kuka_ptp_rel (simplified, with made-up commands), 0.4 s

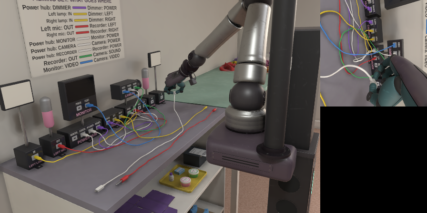R joints 84 25 56 118 0 4 -81, 483 -244 166, 25 -52 -82, 86 50 -6, 2, tips 17 34 106, 18 58 108, 6 45 63, -10 43 56, -22 41 51. Torso joints 622. Base. Camera -188 905 519, 53 -80 -30, -84 -54 -5

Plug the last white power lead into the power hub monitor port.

PTP_REL {A1 -9.70, A2 -2.35, A3 1.89, A4 1.72, A5 -0.17, A6 -0.36, A7 2.42}
GRIP(0.0)
SET_thumb({thumb_x -0.1, thumb_y -1.9, thumb_z 1.4})
SET_index({index_x -0.3, index_y 2.5, index_z 1.4})
